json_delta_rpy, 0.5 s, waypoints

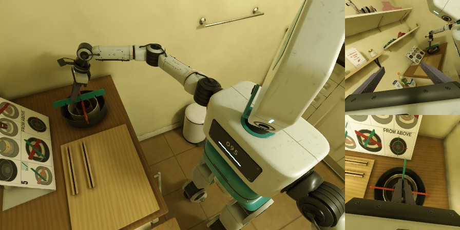R 504 -687 125, 48 -6 -88, -11 -99 0, 6. L 287 340 444, 62 -78 -7, -73 -54 -42, 128. Base. Camera 474 151 845, -36 -52 -77, -85 53 3

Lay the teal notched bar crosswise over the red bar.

{"right": {"position": {"x": -0.3, "y": 0.8, "z": -25.5}, "rotation": {"roll": 0.4, "pitch": 0.2, "yaw": 0.0}, "grip": 0.00}, "left": {"position": {"x": -0.2, "y": 0.1, "z": 0.0}}, "base": {"forward": -0.3, "left": 0.0, "turn_left": 0.0}}
